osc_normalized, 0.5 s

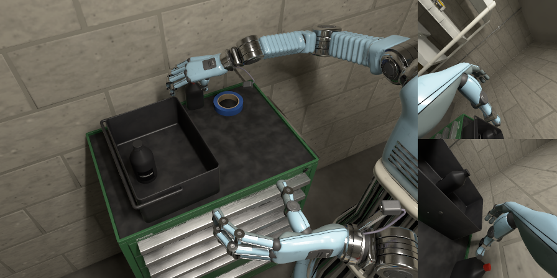R 473 -567 1137, 3 -40 -92, 97 -19 12, 94, tips 16 34 127, 25 144 127, 6 144 127, -11 145 122, -28 148 106. L 571 5 1361, 8 -100 2, -100 -8 -4, 108, tips 16 -23 126, 25 -155 127, 7 -155 127, -11 -156 122, -28 -156 103. Camera 754 270 1897, -25 -61 -75, -91 41 -3

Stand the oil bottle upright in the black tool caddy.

[-0.293, -0.192, -0.113, -0.248, 0.196, 0.245, -0.74, 0.000, 0.000, 0.000, 0.000, 0.000, 0.000, 0.000, 0.000, 0.000, 0.000, 0.000, 0.000, 0.000, 0.000, 0.000, 0.000, 0.000, 0.000, 0.000, 0.000, 0.000, -1.00, 0.000, 0.000, 0.000, 0.000, 0.000, 0.000, 0.000, 0.000, 0.000, 0.000, 0.000, 0.000, 0.000, 0.000, 0.000]
